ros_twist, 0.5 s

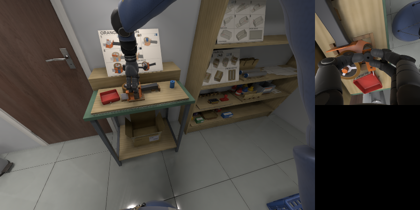R 698 163 90, -1 0 -100, -100 4 1, 15, tips 0 -21 158, 15 17 160, -15 16 160. Base. Camera 140 2 451, 75 3 -66, 4 -100 0

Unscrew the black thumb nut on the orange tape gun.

twist: {linear: {x: -0.001, y: 0.001, z: 0.002}, angular: {x: 0.01, y: 0.00, z: 2.00}}
gripper: {position: 0.000}
thumb: {thumb_x: 0.000, thumb_y: 0.000, thumb_z: 0.000}
index: {index_x: 0.000, index_y: 0.000, index_z: 0.000}
middle: {middle_x: 0.000, middle_y: 0.000, middle_z: 0.000}
cmd_vel: {linear: {x: 0.000, y: 0.000}, angular: {z: 0.000}}
